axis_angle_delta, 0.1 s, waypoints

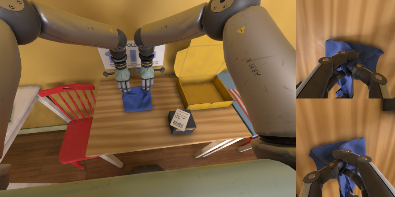R 595 -49 119, -16 1 -99, -99 -3 15, 4, tips 0 -12 143, 23 -15 139, 0 10 147, -23 -3 145. L 590 81 120, -16 0 -99, 99 1 -16, 1, tips 0 11 142, 23 12 140, 0 -8 148, -23 0 145. Base. Head -6 53. Camera 131 -7 623, 60 -6 -80, -10 -99 0

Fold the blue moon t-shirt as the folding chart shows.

right position: 2.1 0.1 -1.8; rotation: 0.01 -0.99 -0.11 0.3; gripper: 0.0; thumb: 0.0 2.3 -1.4; index: 0.0 -0.1 -0.1; middle: 0.0 -2.0 -0.9; ring: 0.0 -1.2 -0.7
left position: 2.0 0.0 -1.8; rotation: 0.04 -0.98 0.21 0.3; gripper: 0.0; thumb: 0.0 -2.4 -1.4; index: 0.0 0.3 -0.2; middle: 0.0 2.1 -1.1; ring: 0.0 1.2 -0.7
base: 0.0 0.0 0.0
head: 0.1 0.0
